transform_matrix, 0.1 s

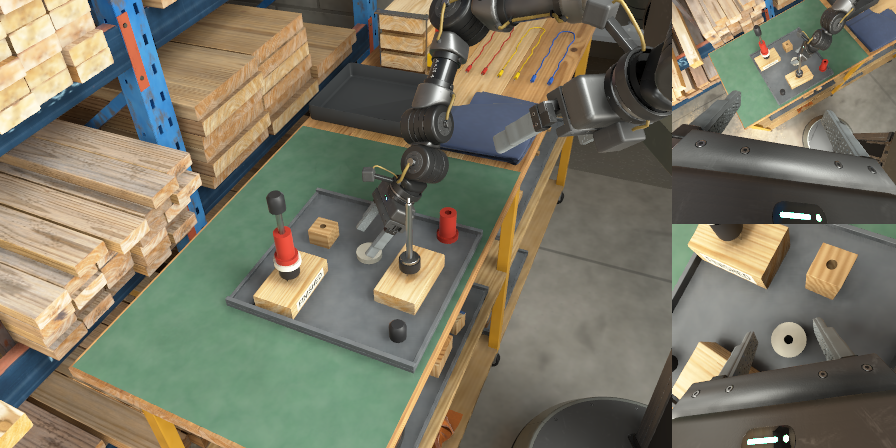R 560 -310 61, 61 6 -79, 9 -100 0, 76. L 383 105 560, 36 -58 -73, -93 -28 -24, 110. Camera 648 690 982, -2 -75 -66, -99 10 -9
right matrix: 0.791 0.091 0.605 0.560 0.072 -0.996 0.056 -0.310 0.608 0.000 -0.794 0.061; gripper: 0.076
left matrix: 0.068 -0.931 0.360 0.383 -0.766 -0.280 -0.579 0.105 0.639 -0.236 -0.732 0.560; gripper: 0.110

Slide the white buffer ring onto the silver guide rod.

right matrix: 0.792 0.070 0.606 0.560 0.057 -0.998 0.041 -0.311 0.608 0.002 -0.794 0.061
left matrix: 0.069 -0.930 0.361 0.383 -0.766 -0.281 -0.578 0.104 0.639 -0.237 -0.732 0.560
